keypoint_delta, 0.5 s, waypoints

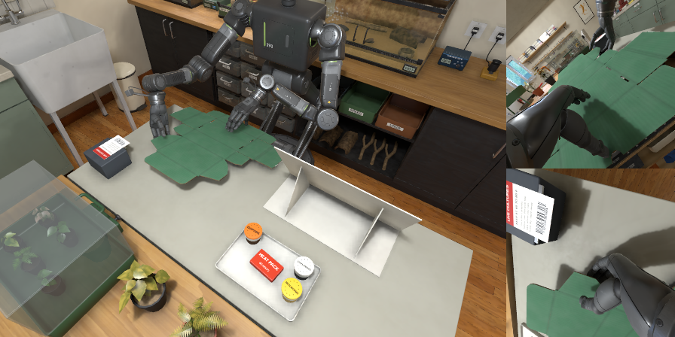R -359 802 879, 43 31 -85, -39 91 13, 41, tips 15 19 124, 21 76 125, 4 76 125, -12 76 122, -28 78 109. L -62 852 1023, -25 94 -24, 67 34 66, 96, tips 15 13 123, 21 -106 124, 4 -106 125, -13 -107 122, -28 -104 102. Base. Camera 1660, 1 75 67, 100 -1 0

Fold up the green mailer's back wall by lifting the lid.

R517531469524435521548433492t500502500i500498500m500499500r500499500l500498500 L491500493514497515510514511t500499500i500500500m500501500 B500500500
